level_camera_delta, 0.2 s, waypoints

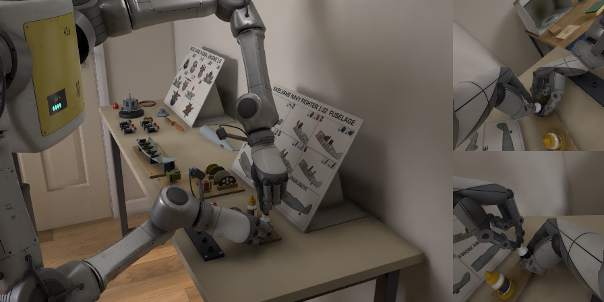R 78 567 946, 58 50 64, 74 0 -67, 9, tips 16 32 134, 17 66 135, 7 48 68, -11 46 60. L 83 522 950, 1 100 0, -34 0 94, 0, tips 17 -40 134, 18 -58 135, 6 -48 74, -11 -44 65. Base. Camera 597, -1 37 93, 100 2 0

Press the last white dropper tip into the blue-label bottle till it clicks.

R500502500500500500491t502522492i503480493m500500500r500499501 L500506500500501501501t500497499i500504499m500500500r500500500 B500500500
